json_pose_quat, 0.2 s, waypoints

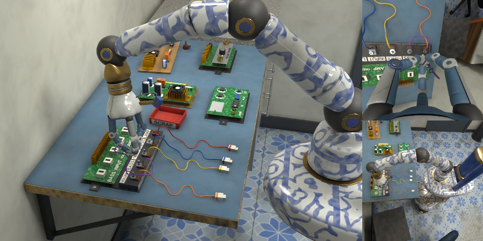R 571 103 106, -21 20 -96, 45 89 9, 13, tips 0 -12 147, 14 7 148, -14 7 147. Base. Camera 234 990 830, 19 -80 -56, -97 -23 1
{"arm": {"position": [0.571, 0.103, 0.106], "rotation": [0.127, -0.221, -0.964, -0.074], "gripper": 0.013, "thumb": [0.000, -0.012, 0.147], "index": [0.014, 0.007, 0.148], "middle": [-0.014, 0.007, 0.147]}, "base": [0.000, 0.000, 0.000]}

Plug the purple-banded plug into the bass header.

{"arm": {"position": [0.597, 0.106, 0.107], "rotation": [0.098, -0.171, -0.972, -0.125], "gripper": 0.012, "index": [-0.015, 0.003, 0.133], "middle": [0.015, 0.003, 0.132]}, "base": [0.001, -0.001, 0.001]}
